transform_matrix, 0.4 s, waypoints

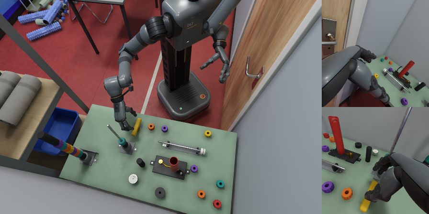R 337 -550 128, 30 31 -90, 73 -68 1, 62, tips 17 7 124, 27 86 125, 6 86 124, -13 40 66. L 380 -99 265, 24 -83 -50, -97 -26 -3, 96, tips 17 13 122, 29 -106 123, 6 -107 125, -18 -107 121. Base. Camera 787 -549 1051, -43 16 -89, 49 87 -8
right matrix: 0.610 0.732 0.304 0.337 0.664 -0.681 0.309 -0.550 0.433 0.014 -0.901 0.128; gripper: 0.062; thumb: 0.017 0.007 0.124; index: 0.027 0.086 0.125; middle: 0.006 0.086 0.124; ring: -0.013 0.040 0.066
left matrix: 0.103 -0.965 0.240 0.380 -0.489 -0.259 -0.833 -0.099 0.866 -0.031 -0.499 0.265; gripper: 0.096; thumb: 0.017 0.013 0.122; index: 0.029 -0.106 0.123; middle: 0.006 -0.107 0.125; ring: -0.018 -0.107 0.121
base: 0.000 0.000 0.000

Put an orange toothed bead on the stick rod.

right matrix: 0.370 0.912 0.176 0.365 0.826 -0.410 0.387 -0.491 0.425 0.003 -0.905 0.066; ring: -0.013 0.040 0.067
left matrix: 0.103 -0.965 0.240 0.381 -0.489 -0.259 -0.833 -0.099 0.866 -0.031 -0.499 0.265
